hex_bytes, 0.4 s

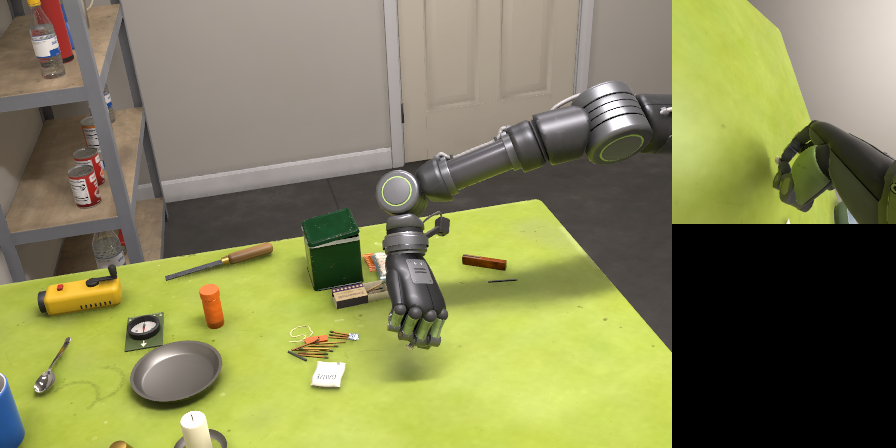R 48 718 888, -33 93 -14, 42 1 -91, 0, tips 18 40 98, 22 56 96, 7 50 65, -12 47 58, -26 45 54. Camera 764, -4 50 87, 100 9 0

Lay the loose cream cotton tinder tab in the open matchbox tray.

8246D87CC89D7D096EFFF800800800800800800800800800800800800800800800
